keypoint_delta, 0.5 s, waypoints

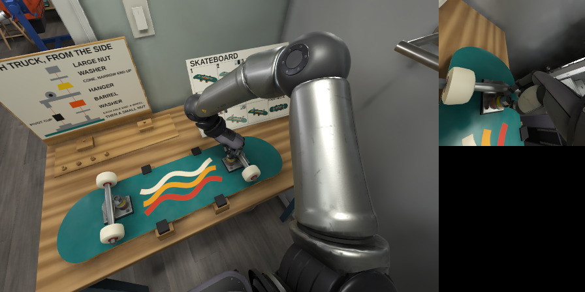R 42 513 373, 0 100 1, 96 0 -27, 0, tips -5 33 100, 16 44 104, 5 38 53, -8 36 47. Base. Head -25 52. Camera 635, 0 79 61, 100 0 0

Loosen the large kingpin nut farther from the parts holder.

R498499497496499487497500506t519523492i503477487m500500500r500500500 B500500500
